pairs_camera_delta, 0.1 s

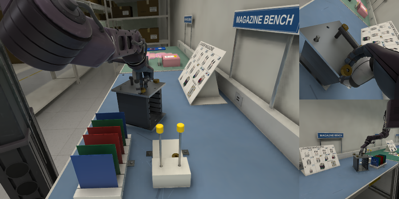R -31 -41 632, 6 90 42, 28 -42 86, 32, tips 13 17 104, 20 62 105, 5 61 105, -8 34 56, -17 32 50. Base. Camera 415, -6 -90 -43

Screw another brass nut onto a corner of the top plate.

position x=+2 y=+0 z=-1 rotation rx=-1.6 ry=-27.7 rz=-12.7 grip=+1 thumb thumb_x=+0 thumb_y=+0 thumb_z=+0 index index_x=+0 index_y=+0 index_z=+0 middle middle_x=+0 middle_y=+0 middle_z=+0 ring ring_x=+0 ring_y=+0 ring_z=-1 little little_x=+0 little_y=+0 little_z=+0 | base forward=+0 left=+0 turn_left=+0.0
